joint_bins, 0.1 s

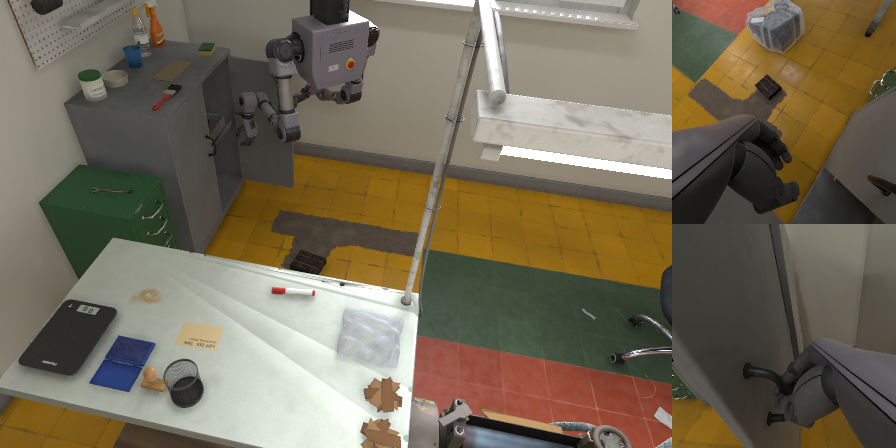R joints 8 0 63 -120 71 139, 419 -8 568, -41 59 -70, 82 58 1, 1, tips 15 41 122, 21 53 126, 5 60 126, -11 51 122, -29 51 110. L joints -21 3 119 -5 -102 -156, 270 352 581, 50 35 -79, 76 25 60, 25, tips 15 -27 124, 22 -67 125, 5 -66 125, -13 -67 122, -32 -68 109. Torso joints 283. Base. Camera -1646 1106 1890, 59 -43 -68, -55 -83 5

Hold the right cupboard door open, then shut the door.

127 131 129 131 128 128 0 128 128 128 128 128 128 128 128 128 128 128 128 128 128 128 128 128 128 128 128 128 66 128 128 128 128 128 128 128 128 128 128 128 128 128 128 128 128 127 130 130
